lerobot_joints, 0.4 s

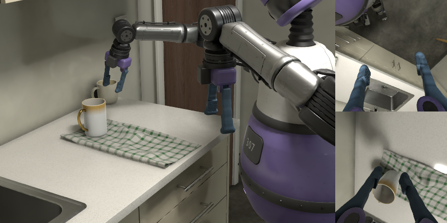R joints 85 84 -77 93 77 -87 -37, 463 -600 163, 21 -20 -96, -67 68 -29, 40. L joints 120 54 -83 119 -57 107 -108, 340 232 328, 0 0 -100, 0 100 0, 100. Torso joints 295. Camera 699 1293 763, -21 -91 -35, -97 23 -2
{"right_j1.pos": 84.7, "right_j2.pos": 84.3, "right_j3.pos": -77.3, "right_j4.pos": 93.0, "right_j5.pos": 76.5, "right_j6.pos": -87.0, "right_j7.pos": -36.7, "right_grip.pos": 40, "left_j1.pos": 120.5, "left_j2.pos": 53.7, "left_j3.pos": -83.0, "left_j4.pos": 119.4, "left_j5.pos": -57.5, "left_j6.pos": 107.3, "left_j7.pos": -108.0, "left_grip.pos": 100, "t1.pos": 295.2}

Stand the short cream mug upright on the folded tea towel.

{"right_j1.pos": 81.5, "right_j2.pos": 87.7, "right_j3.pos": -76.6, "right_j4.pos": 80.2, "right_j5.pos": 78.0, "right_j6.pos": -81.3, "right_j7.pos": -50.3, "right_grip.pos": 40, "left_j1.pos": 120.5, "left_j2.pos": 53.7, "left_j3.pos": -83.0, "left_j4.pos": 119.5, "left_j5.pos": -57.4, "left_j6.pos": 107.3, "left_j7.pos": -108.0, "left_grip.pos": 100, "t1.pos": 295.2}
